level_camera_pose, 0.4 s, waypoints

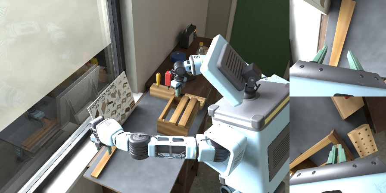R 189 1095 1393, 0 100 0, 72 0 69, 6. L -273 1149 958, 1 100 0, 92 -1 -40, 64. Base. Camera 2078, -2 62 78, 100 4 0
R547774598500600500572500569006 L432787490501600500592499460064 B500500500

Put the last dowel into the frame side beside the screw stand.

R547778598500600500572500569000
